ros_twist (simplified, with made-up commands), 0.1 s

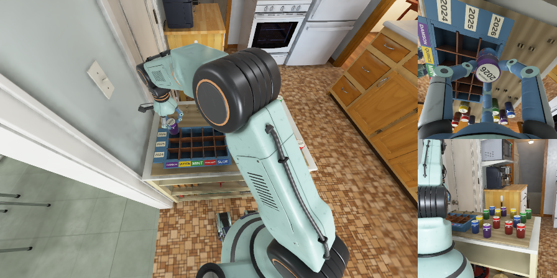R 471 353 166, 0 -1 -100, 96 -27 1, 41, tips 0 -28 146, 26 15 146, -23 14 146. Base. Head -4 58. Camera 41 206 683, 53 -4 -85, -7 -100 0

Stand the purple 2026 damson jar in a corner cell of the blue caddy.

twist: {linear: {x: 0.005, y: 0.003, z: -0.057}, angular: {x: 0.00, y: 0.00, z: 0.00}}
gripper: {position: 0.026}
thumb: {thumb_x: 0.000, thumb_y: 0.000, thumb_z: 0.000}
index: {index_x: 0.000, index_y: 0.000, index_z: 0.000}
middle: {middle_x: 0.000, middle_y: 0.000, middle_z: 0.000}
cmd_vel: {linear: {x: 0.000, y: 0.000}, angular: {z: 0.00}}
head: {pan: 0.00, tilt: 0.00}
